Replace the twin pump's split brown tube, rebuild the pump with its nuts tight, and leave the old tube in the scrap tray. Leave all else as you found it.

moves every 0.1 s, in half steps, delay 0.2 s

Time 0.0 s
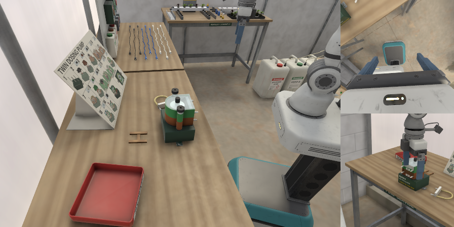C540 R577575470500600499524501597110e656494428

hold
B503500501
B510500503
B521500506
B531500510
B539501515
B545501519
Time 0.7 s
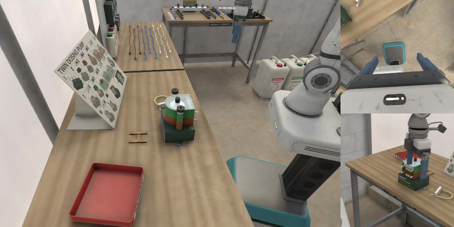C540 R572575471499600499524501597110e652494428

B550501520
B551501520
B550501520
B546502520
B539502518
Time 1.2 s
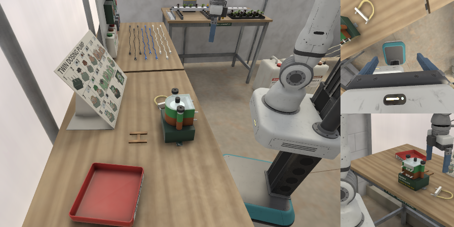C540 R546575472500600499520501598110e629494433

B530502513
B520503507
B510503502
hold
hold
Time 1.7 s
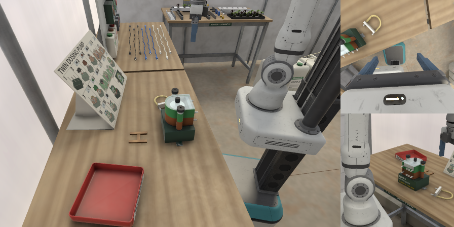C540 R529576471500600499515501599110e611494436

hold
hold
R498500487500502500460 B500500500
R497502472502506499460
R490506445502522499460
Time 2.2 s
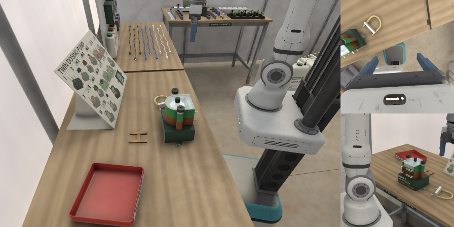C540 R528575471500600499515501599110e610494436

R485508422500542500460
R483510403501564502460
R482514395501580502460
R481514391499588503463
R481514391498590501500
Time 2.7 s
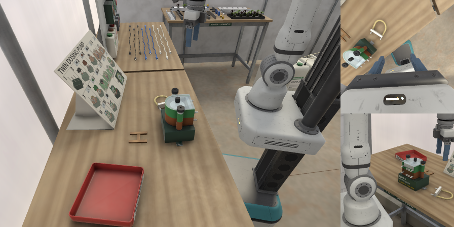C540 R525577453500600501548499588069e612494435

R481514391498590501500
R480516389498590501500
R482516388499590503500
R482516388499590503500
R480516389497590504500
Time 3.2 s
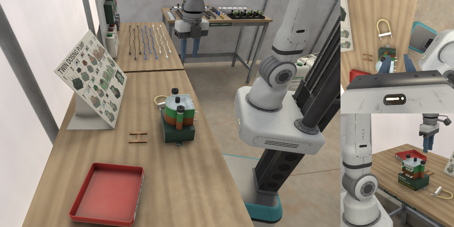C540 R520581426501600501596499527036e608494435

R480518389496590502500
R481520391498590501500
R482522393498586501500
R483524399498574501500
R484524412498558501500
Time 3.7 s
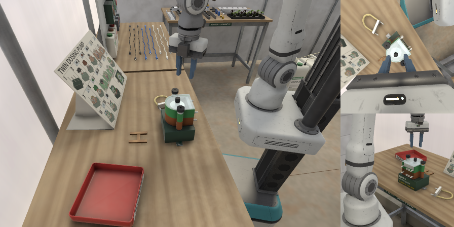C540 R516586398500600501587500451036e598496429

R488524437498534501500
R493520463498514501500
R497510486
hold
hold
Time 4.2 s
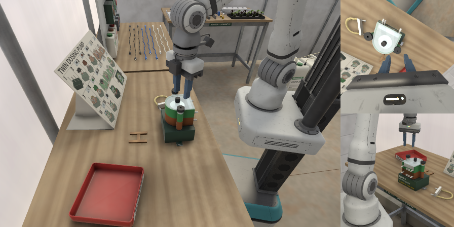C540 R513591381500600500565500424036e588498422

hold
R500510500
R501524502
R503542501
R504554503
R505558502
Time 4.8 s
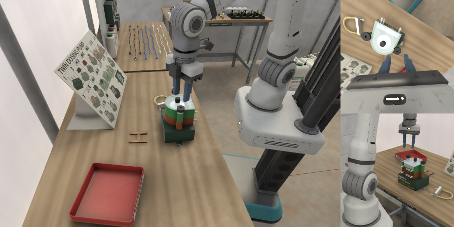C540 R513595381500600500565500424036e587499421

R503552501
R502538499
R500524500
R500510500
hold
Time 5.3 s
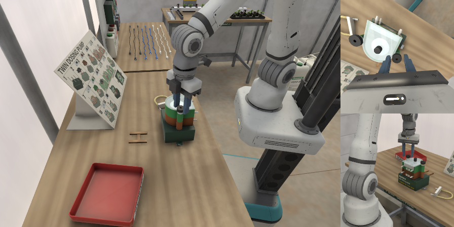C540 R513607381500600500565500424036e583500419

hold
R500500500500500500481
hold
hold
hold
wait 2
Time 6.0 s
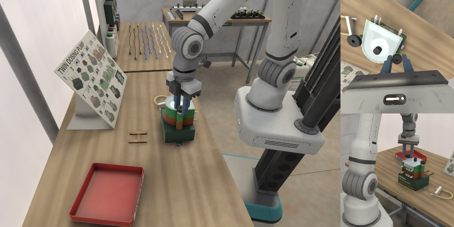C540 R513608381500600500565500424027e582501418

R502500499500492500500
R502500499500454500500
R502500499500410500500
R502500499500386500500
R502500499502380499500
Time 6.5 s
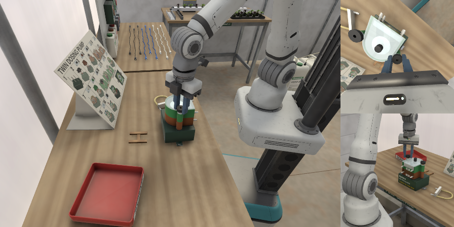C540 R513608381500600500573500432026e582501418

R502500499502380499500
R502498499502380499500
R504498498501380497500
R504498498501380497500
R504500498501380497500
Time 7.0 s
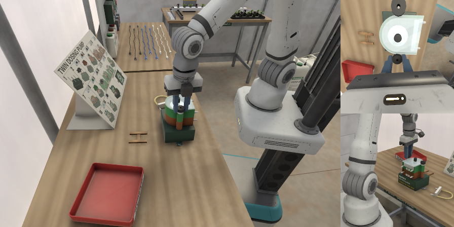C540 R513608381499600500593501537026e582500418

R504500498501382497500
R504500498501382497500
R504500498502380499500
R504500498502380499500
R504500498502380499500
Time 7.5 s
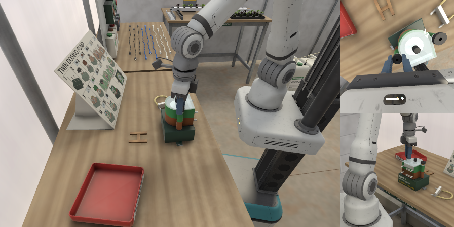C540 R513608381500600499515501599026e582500418

R504500498502380499500
R503500501502380499500
R503500501502380499500
R503500501502380499500
R503500501502382499500
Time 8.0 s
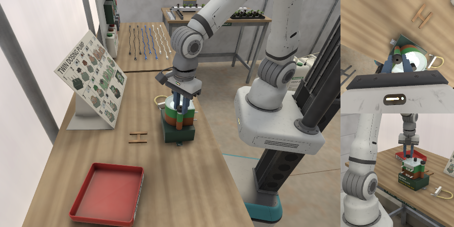C540 R513608381500600499421500562026e582500419

R503500501502382499500
R503500501502380499500
R503500501502380499500
R502500499502380499500
R502500499502380499500
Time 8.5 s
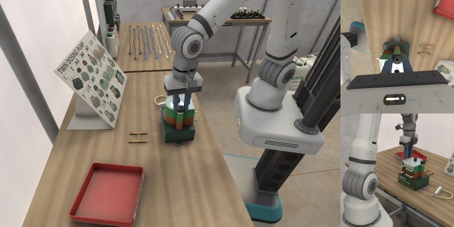C540 R513608381500600499407500463026e582501418

R502500499502380499500
R502500499502382499500
R502500499502382499500
R502500499502388499500
R502500499502428499500
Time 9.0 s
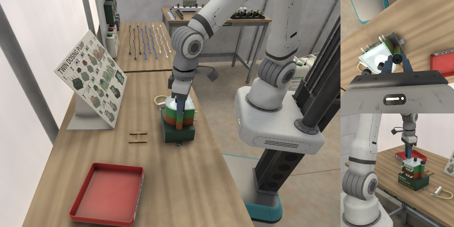C540 R513608381500600499475499403026e582500418

R502500499502470499500
hold
hold
R502500499500500500510
R502500499500502500509
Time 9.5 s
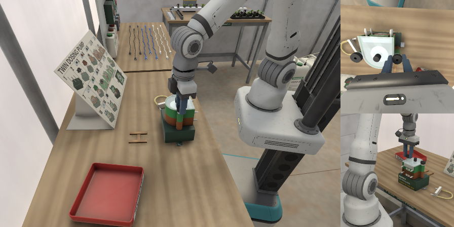C540 R513608381500600500528500404026e582501418

hold
hold
R500498500500508500500
R500498500500546500500
R500500500500588500500
R500500500500612500500
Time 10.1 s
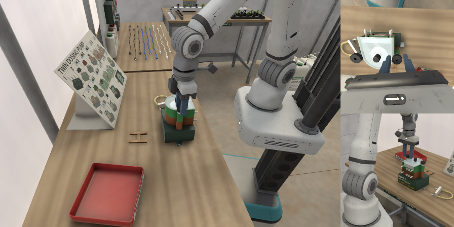C540 R513608381500600500526500403035e582501418

R500500500501618502500
R500500500501620502500
R500500500500620500500
R500500500498618501500
R500500500498618501500
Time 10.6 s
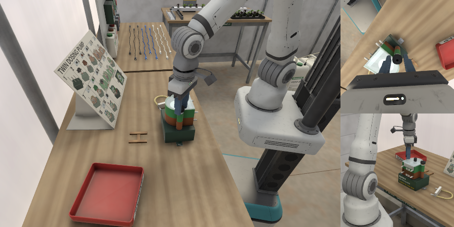C540 R513608381500600500439500420035e582501418

R500498500500618500500
R500498500500618500500
R500500500500618500500
R500500500501618502500
R500500500500620500500
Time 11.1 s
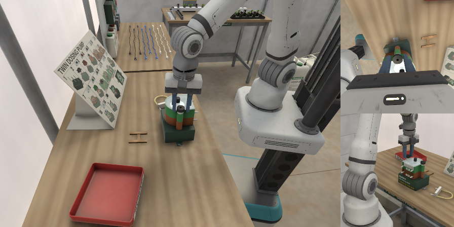C540 R513608381500600500401500512035e582501418

R500500500498620501500
R501500502498618501500
R501500502500618500500
R500500500500618500500
R499500498500618500500
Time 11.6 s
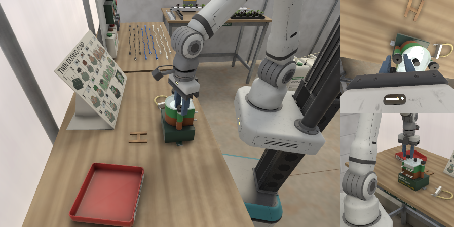C540 R513608381500600500461500592035e582500418

R500498500501618502500
R500498500501620502500
R500500500498620501500
R500500500498618501500
R500500500498618501500
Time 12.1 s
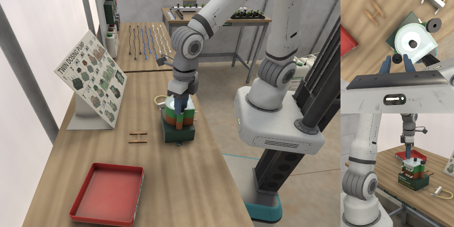C540 R513608381500600501561499580035e582501418

R502500499501618502500
R502500499500618500500
R500500500500610500500
R498500501498572501500
R500500500501530502500
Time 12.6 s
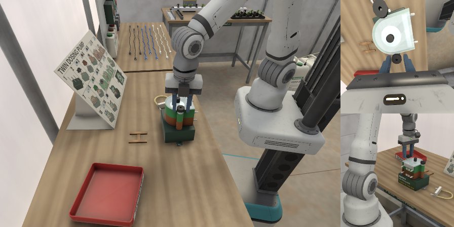C540 R513608381500600500599500488035e582501418

hold
R500498500500500500500
hold
hold
R502500499500500500482
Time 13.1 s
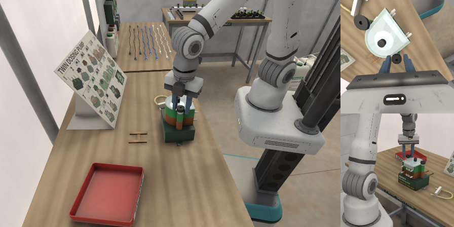C540 R513608381500600500590500456035e582501418

hold
hold
hold
hold
hold
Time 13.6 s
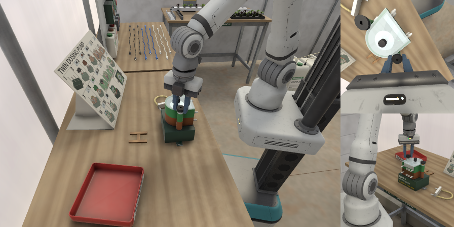C540 R513608381500600500590500456027e582501418

R503500501500492500500
R503500501500452500500
R503500501500410500500
R503500501502386499500
R503500501502382499500
R503500501502380499500
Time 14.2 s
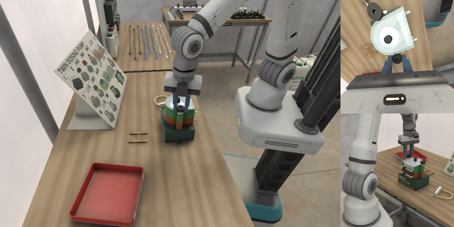C540 R513608381500600500600500496026e582500418

R502500499501380497500
R502500499501380497500
R502500499502382499500
R502500499502382499500
R502500499502380499500
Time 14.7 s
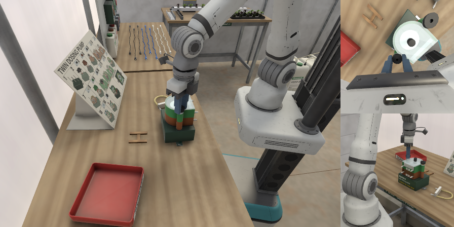C540 R513608381500600499553501585026e582500418

R502500499504380498500
R502500499504382498500
R502500499502382499500
R502500499502382499500
R502500499502382499500
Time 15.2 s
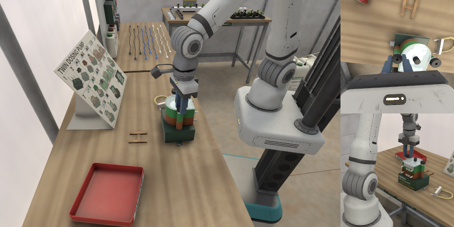C540 R513608381500600500453500588026e582500418

R502500499500382500500
R502500499500380500500
R502500499500380500500
R502500499502382499500
R502500499502382499500
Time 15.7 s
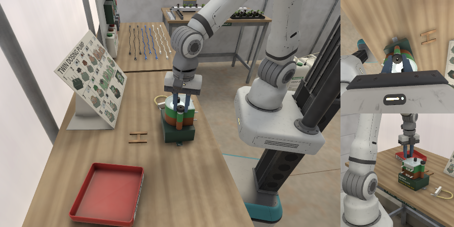C540 R513608381500600500400500504026e582500418

R504500498502380499500
R504500498501380497500
R504500498501382497500
R504500498502382499500
R504500498502382499500
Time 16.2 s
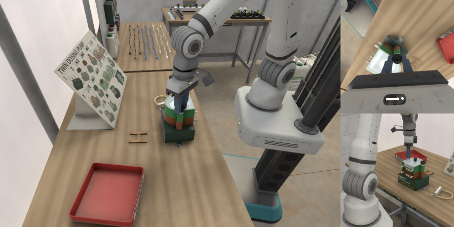C540 R513608381499600500438499421026e583500419

R504500498502388499500
R504500498502428499500
R504500498502470499500
hold
hold
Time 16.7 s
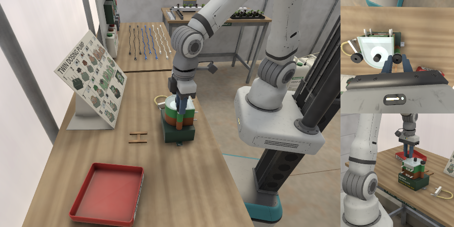C540 R513608381500600499527500404026e583500419

R502500499500500500500
hold
hold
hold
R500500500500500500500
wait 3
R500500500500500500510
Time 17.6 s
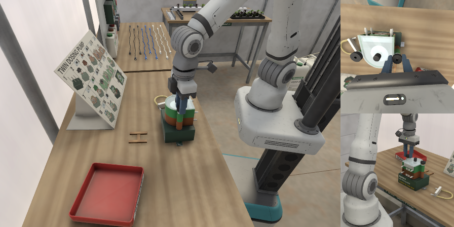C540 R513608381500600500529500404026e582500419

R500500500500500500509
hold
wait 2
R502500499500532500500
R502500499500578500500
R503498501500608500500
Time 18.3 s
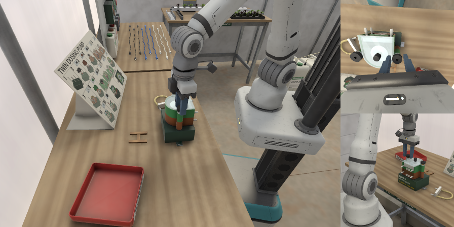C540 R513608381500600500529500404035e582500419

R503498501500616500500
R500500500500618500500
R500500500500620500500
R500500500500620500500
R500500500500618500500
